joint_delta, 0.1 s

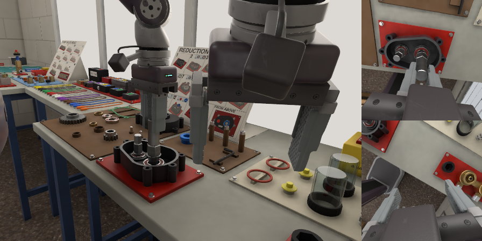R joints 55 12 22 108 27 42 -117, 309 -431 1057, 23 19 -95, 65 -76 0, 94. L joints -45 41 16 77 0 47 44, 395 -154 998, 0 0 -100, -3 -100 0, 24. Torso joints 777. Base. Camera 82 -561 1168, 66 69 -30, 73 -69 3

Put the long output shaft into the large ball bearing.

L500504502498500496504476 B500500500
